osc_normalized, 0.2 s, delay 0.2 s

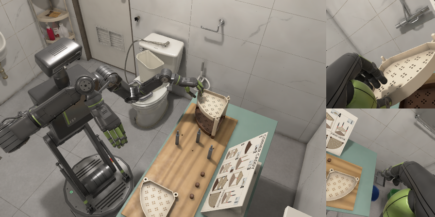R 426 -21 492, 0 0 -100, 100 0 0, 96, tips 15 -12 123, 21 106 124, 4 106 125, -13 107 122, -28 104 102. L 365 603 201, 46 26 -85, -64 -56 -52, 23, tips 15 -26 124, 22 -65 126, 5 -65 125, -12 -67 122, -29 -63 110. Base. Camera 992 -341 1338, -46 48 -75, 72 70 0

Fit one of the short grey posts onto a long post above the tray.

[0.000, 0.000, 0.000, 0.000, 0.000, 0.000, -1.00, 0.000, 0.000, 0.000, 0.000, 0.000, 0.000, 0.000, 0.000, 0.000, 0.000, 0.000, 0.000, 0.000, 0.000, 0.000, 0.121, -0.192, 0.012, -0.030, 0.138, -0.167, 0.16, 0.000, 0.000, 0.000, 0.000, 0.000, 0.000, 0.000, 0.000, 0.000, 0.000, -0.009, 0.001, 0.000, 0.000, 0.000, 0.000, 0.000, 0.000]
